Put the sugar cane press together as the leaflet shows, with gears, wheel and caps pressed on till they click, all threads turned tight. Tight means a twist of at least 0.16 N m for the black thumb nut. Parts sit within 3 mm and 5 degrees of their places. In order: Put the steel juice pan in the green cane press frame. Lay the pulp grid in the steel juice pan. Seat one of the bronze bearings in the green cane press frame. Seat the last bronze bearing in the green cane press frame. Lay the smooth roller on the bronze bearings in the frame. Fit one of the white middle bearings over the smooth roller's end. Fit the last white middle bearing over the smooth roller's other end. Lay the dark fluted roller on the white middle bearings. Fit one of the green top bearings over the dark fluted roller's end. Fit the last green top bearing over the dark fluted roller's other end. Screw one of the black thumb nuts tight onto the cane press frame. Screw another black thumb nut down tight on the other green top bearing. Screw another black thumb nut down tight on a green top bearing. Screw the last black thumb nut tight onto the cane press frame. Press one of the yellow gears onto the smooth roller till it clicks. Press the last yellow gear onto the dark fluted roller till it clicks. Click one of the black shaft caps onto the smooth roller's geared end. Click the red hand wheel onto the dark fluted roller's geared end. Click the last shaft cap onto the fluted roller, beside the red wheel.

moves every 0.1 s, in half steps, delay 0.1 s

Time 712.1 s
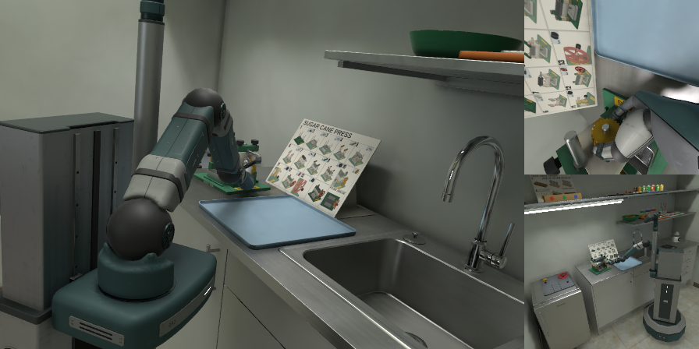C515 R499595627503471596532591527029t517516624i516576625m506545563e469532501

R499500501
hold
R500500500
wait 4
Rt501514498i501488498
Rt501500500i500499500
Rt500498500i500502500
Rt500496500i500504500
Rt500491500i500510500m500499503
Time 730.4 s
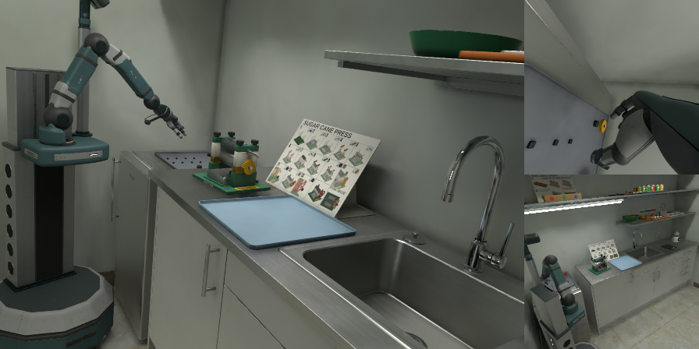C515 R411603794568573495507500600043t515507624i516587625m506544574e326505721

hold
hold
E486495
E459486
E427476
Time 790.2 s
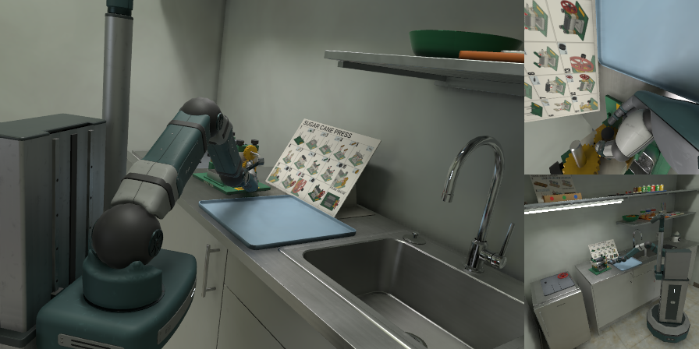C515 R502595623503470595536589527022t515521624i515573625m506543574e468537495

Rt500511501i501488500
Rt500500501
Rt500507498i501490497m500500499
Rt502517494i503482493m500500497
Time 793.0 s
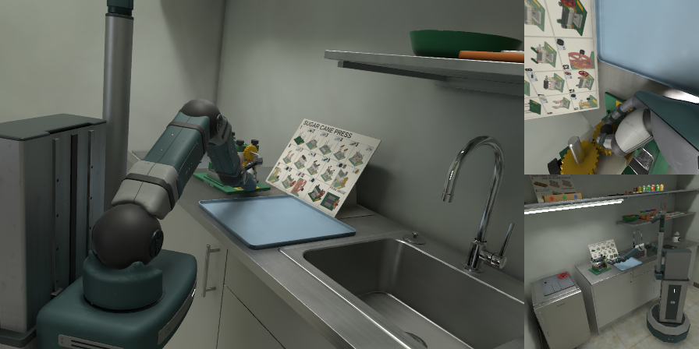C515 R501595624503470595535590528008t520530624i521561626m506545563e468538495

R506500494502500499500
hold
R502500496500500500500
Rt501523492i500474489
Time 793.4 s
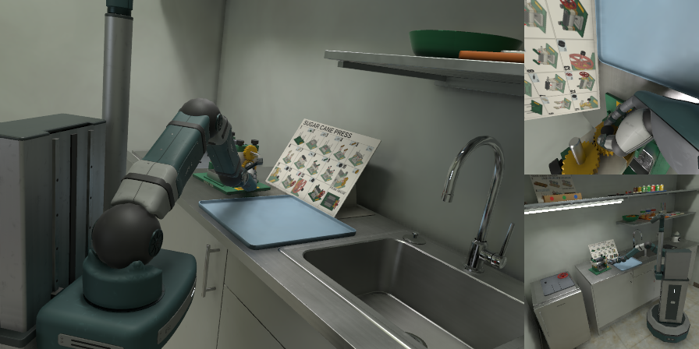C515 R501595624503469595535589528007t517531624i521561626m506545563e468537495

hold
hold
Ri505475489
hold
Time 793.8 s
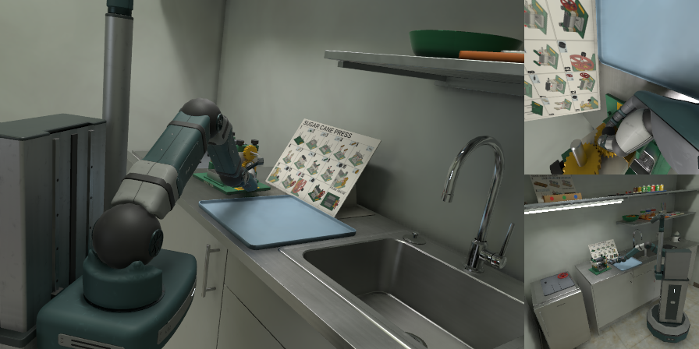C515 R502595624503469595536589528008t516530624i515561626m506545562e468537495

R500500496
hold
R501500494
hold
hold
R499498498
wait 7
Rt502523492i504477491
Rt501511497i502489496
Rt500499500i500501500
Rt500498500i500502500
R500500500t500496500i499503500
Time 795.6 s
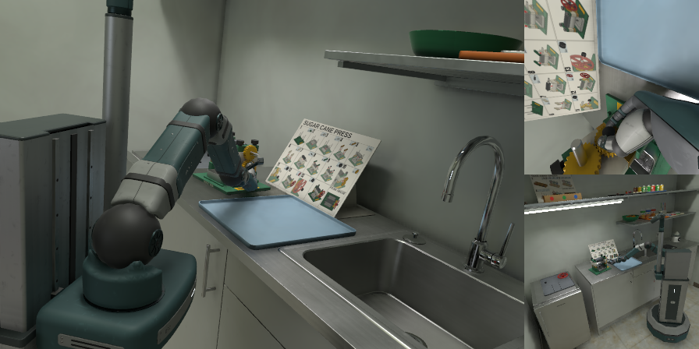C515 R502594624503469595536589528010t516529624i515563626m506545562e468537495

Rt500490500i500510499m500499503
Rt500490500i500511499m500499504
Rt500495500i500507500m500499508
Rt499500500i500502500m500499507
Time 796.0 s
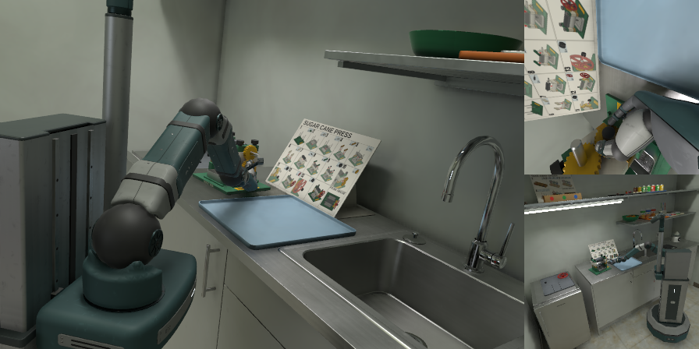C515 R502595624503469595536589528023t515520624i515573625m506544566e468537495

R498500478t500502500i500499500m500500506
R493500448m500501504
R489500424500502500500m500500502
R489500412m500500502
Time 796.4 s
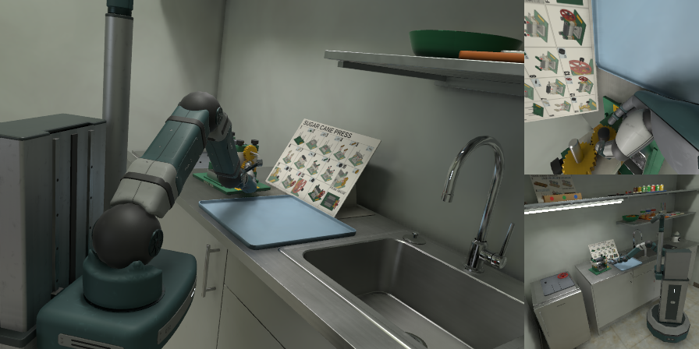C515 R501595617504469595536589528022t515521624i515573625m506543573e468534493

R501502409499504498500m500500501
R520500409498506494500
R546500416495508489500
R570500424493510485500
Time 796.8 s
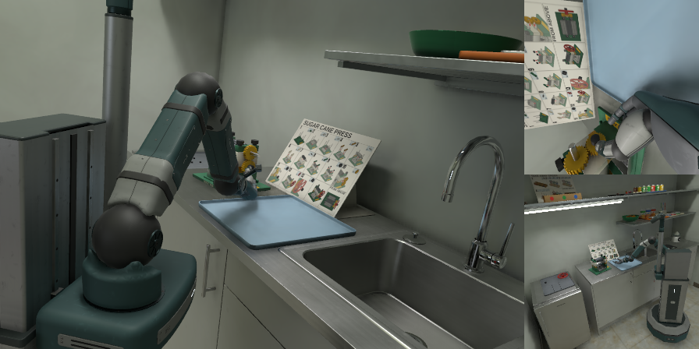C515 R503595597506470595539589525022t515521624i515573625m506543574e467523484

R581498427492512484500
R583498426491512482500
R582498424491512482500
R580498421490514485500
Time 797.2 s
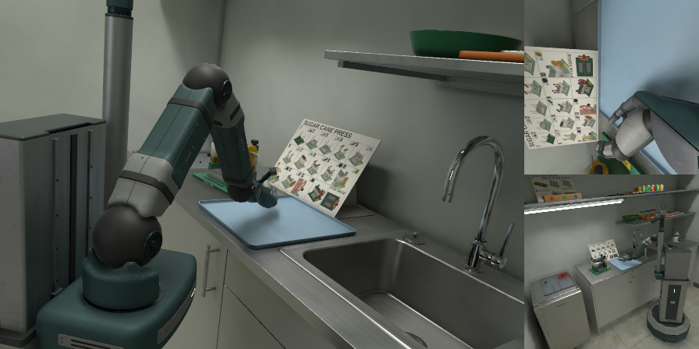C515 R520595582510475596552584516022t515521624i515573625m506543574e472518476

R578498417490514485500
R575498414489514483500
R572498411488514484500
R568498409486514485500
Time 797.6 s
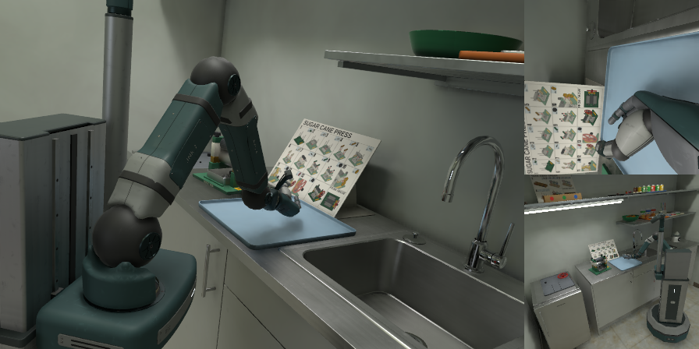C515 R536595564517482597562578504022t515521624i515573625m506543574e477514469

R564498407486514485500
R560498405486514485500
R556498402486514485500
R552498400486514485500
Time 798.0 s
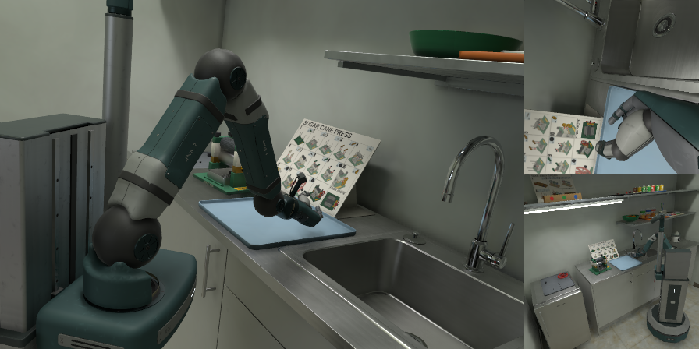C515 R549595544524490597570571490022t515521624i515573625m506543574e480510460

R549498398484514486500
R545498395482514487500
R538498395482514487500
R535496395481514489500
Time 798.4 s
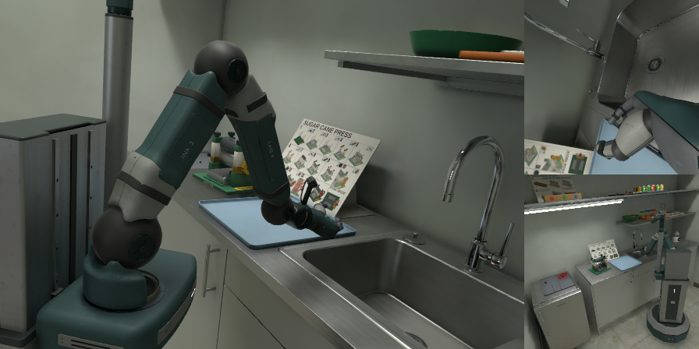C515 R558595523533498594575561475022t515521624i515573625m506543574e481507452

R531496392482514490500
R529498389482514490500
R527498390479514490500
R528496392477514491500
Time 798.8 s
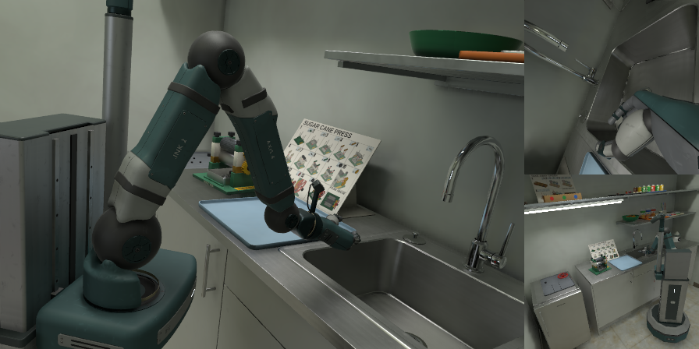C515 R565595500542509590576550459022t515521624i515573625m506543574e479504443

R528496392479516492500
R527498390477516493500
R529498389474516493500
R527498390475514495500
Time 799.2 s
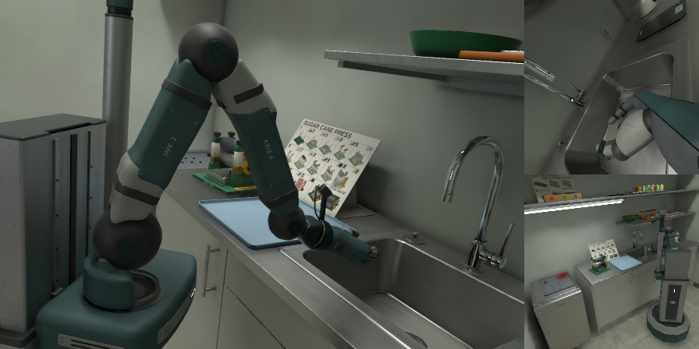C515 R570595478552521583574538444022t515521624i515573625m506543574e476501435

R525496391473516496500
R523496388475516497500
R518496387475516497500
R513498387474514500500
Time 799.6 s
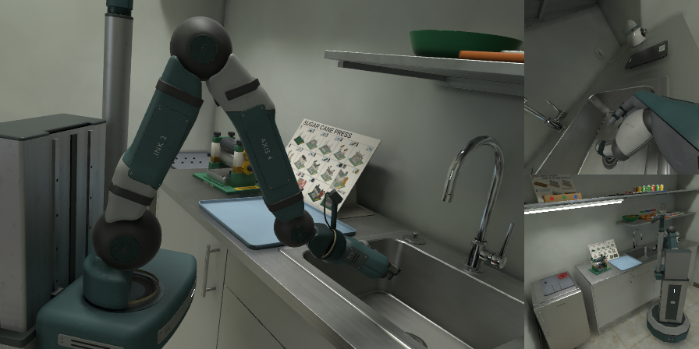C515 R575594455561534572568524431022t515521624i515573625m506543574e474500429

R508498386472514501500
R503496386473514503500
R499496387473514503500
R494496387474514505500
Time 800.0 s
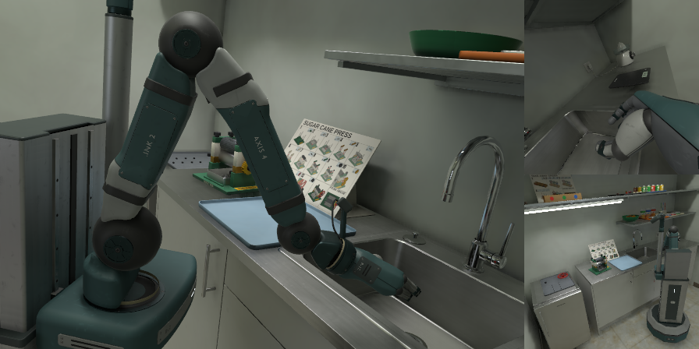C515 R576594431567547558561510421022t515521624i515573625m506543574e471499424

R487496387474514505500
R483498388474514507500
R476498387475514509500
R472498390475514509500
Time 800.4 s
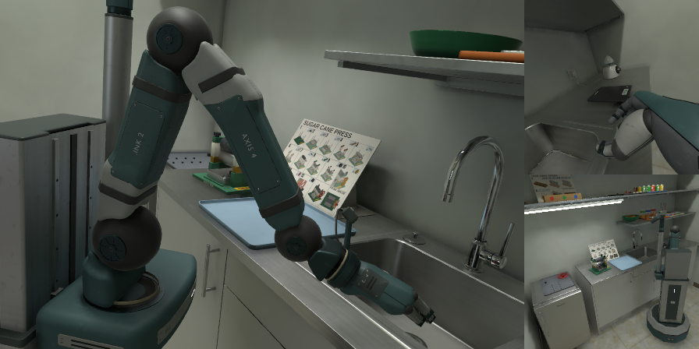C515 R574594408569559541553497415022t515521624i515573625m506543574e467498421

R466496391473512510500
R463498393474512512500
R457498395475512513500
R450498396476512515500
